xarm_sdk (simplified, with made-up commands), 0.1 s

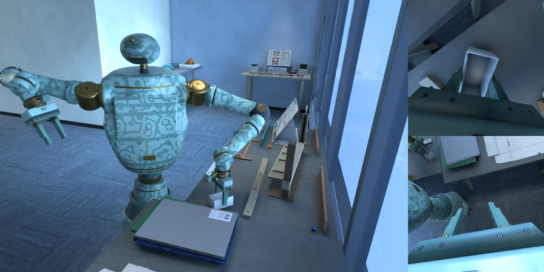R 326 -332 382, 25 40 -88, 84 -54 -1, 56. L 320 304 37, 0 0 -100, -98 -21 0, 53. Base. Camera 1350 -39 744, -91 23 -35, 24 97 2
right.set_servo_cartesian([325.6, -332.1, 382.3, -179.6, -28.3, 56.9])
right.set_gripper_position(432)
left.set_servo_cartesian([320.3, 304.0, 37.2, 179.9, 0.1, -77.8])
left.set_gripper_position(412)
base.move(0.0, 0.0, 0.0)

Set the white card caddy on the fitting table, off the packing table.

right.set_servo_cartesian([325.8, -332.3, 382.2, -179.6, -28.3, 56.9])
left.set_servo_cartesian([320.1, 303.7, 32.5, 180.1, 0.1, -77.9])
left.set_gripper_position(335)
